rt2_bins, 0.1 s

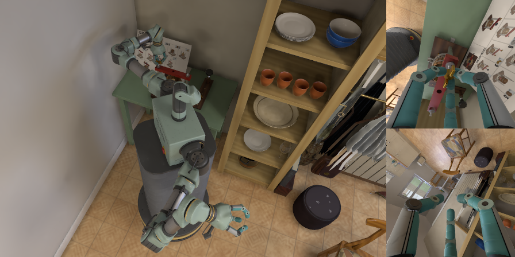R 84 -539 622, 79 -27 -56, 26 96 -11, 30, tips 0 -23 147, 20 11 147, -20 11 147. L 106 665 289, 0 0 -100, -17 99 0, 13, tips 0 12 146, 15 -9 146, -13 -7 146. Base. Camera -256 -749 1713, 23 50 -84, 94 -34 6

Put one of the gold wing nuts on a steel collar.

0 128 128 128 128 128 128 201 128 128 128 128 128 128 128 128 128 128 128 126 128 128 128 254 128 128 128 128 128 128 128 128 128 128 128 128
